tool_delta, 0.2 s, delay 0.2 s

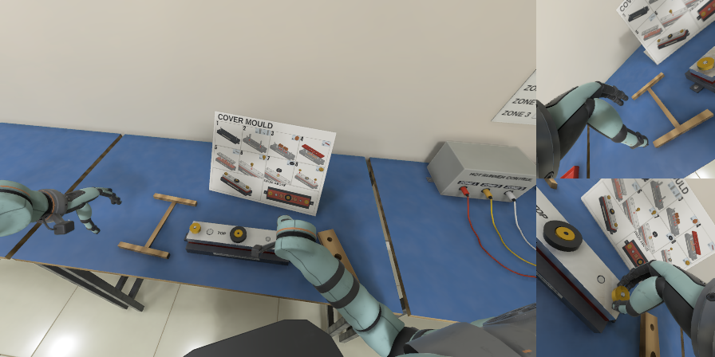R 49 575 297, -1 100 0, 3 0 100, 23, tips 11 21 104, 21 55 106, 6 58 105. L -394 477 306, 6 100 3, -12 4 -99, 70, tips 13 2 104, 20 -81 105, 5 -81 106. Base. Head -16 45. Camera 648, 1 74 67, 100 -2 0

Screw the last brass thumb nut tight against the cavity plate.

R499500500500499531485t507530488i497483494m499486495 L500500500500500500500t500500500i500499500m500500500 B500500500
